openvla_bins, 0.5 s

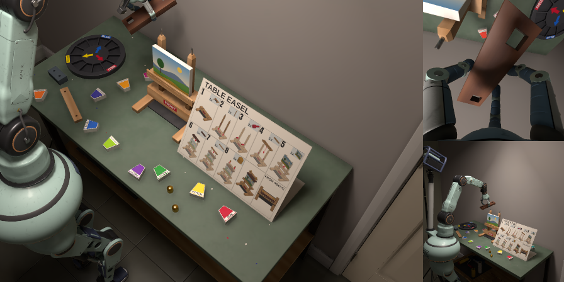R -221 -453 1495, 18 30 94, -54 -77 34, 57, tips 0 -46 146, 24 21 144, -24 21 145. Base. Camera 1304, 0 -58 -81

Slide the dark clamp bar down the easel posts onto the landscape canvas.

145 136 90 143 157 196 76 128 128 128 128 128 128 128 128 128 128 128 128
